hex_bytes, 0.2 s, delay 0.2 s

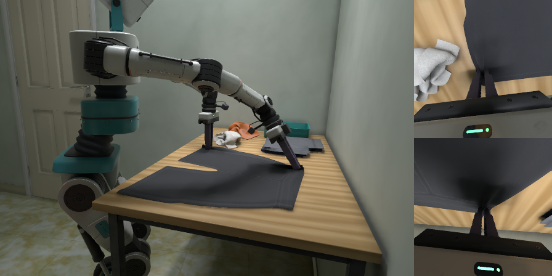R 338 321 976, 49 84 -22, 42 0 91, 7. L 14 326 1255, 1 100 0, -42 0 -91, 10. Base. Camera 1120, 0 22 98, 100 -2 0

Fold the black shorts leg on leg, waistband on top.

7FB7F9803800800800F057FB8007FF8027F47FEF61800800800
